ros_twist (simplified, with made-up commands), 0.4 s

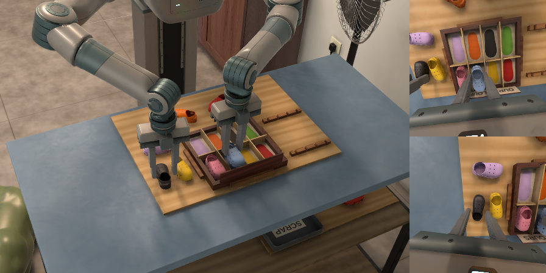R 664 -367 51, 0 0 -100, 21 98 0, 46. L 687 -167 75, 0 0 -100, 3 100 0, 33. Base. Camera 1600 -783 1118, -64 37 -68, 47 88 4

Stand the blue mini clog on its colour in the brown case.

right_twist: {linear: {x: 0.001, y: -0.001, z: -0.016}, angular: {x: 0.00, y: 0.00, z: 0.00}}
right_gripper: {position: 0.046}
left_twist: {linear: {x: 0.000, y: 0.000, z: -0.028}, angular: {x: 0.00, y: 0.00, z: 0.00}}
left_gripper: {position: 0.029}
cmd_vel: {linear: {x: 0.000, y: 0.000}, angular: {z: 0.000}}
